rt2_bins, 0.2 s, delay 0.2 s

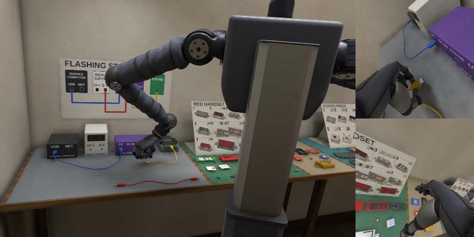R 492 -129 1116, 0 0 -100, 100 0 0, 96, tips 15 -12 123, 21 106 124, 4 106 125, -13 107 122, -28 104 102. L 247 454 829, 3 2 -100, 47 -88 0, 4, tips 18 -33 107, 18 -59 108, 7 -45 63, -10 -43 56, -22 -42 51. Base. Camera -783 142 1341, 95 15 -27, 18 -98 8

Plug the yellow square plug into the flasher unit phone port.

0 128 128 128 128 128 128 0 128 128 128 128 128 128 128 128 128 128 128 128 128 128 128 140 134 128 130 129 125 255 128 128 128 128 128 128 128 128 128 128 128 128 128 128 128 128 128 128
